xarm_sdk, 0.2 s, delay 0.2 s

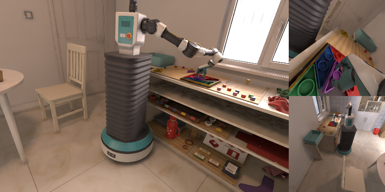R 333 -567 857, 0 2 -100, 27 96 2, 17, tips 15 24 124, 15 68 126, 7 44 68, -10 41 60, -21 41 55. Base. Camera -1129 -728 1215, 82 41 -40, 47 -88 7
arm.set_servo_cartesian([332.5, -566.6, 857.3, 178.8, -0.3, 164.2])
arm.set_gripper_position(153)
arm.move_thumb(14.9, 23.9, 124.2)
arm.move_index(14.9, 68.3, 125.5)
arm.move_middle(6.7, 44.0, 67.7)
arm.move_ring(-9.9, 41.2, 60.1)
arm.move_little(-21.2, 40.7, 54.6)
base.move(0.0, 0.0, 0.0)

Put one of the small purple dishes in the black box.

arm.set_servo_cartesian([332.8, -565.8, 844.6, 178.9, -0.3, 164.2])
arm.set_gripper_position(17)
arm.move_thumb(15.0, 29.0, 123.3)
arm.move_index(15.0, 62.8, 124.4)
arm.move_middle(6.6, 43.5, 67.0)
arm.move_ring(-10.1, 41.1, 60.0)
arm.move_little(-20.8, 40.8, 54.7)
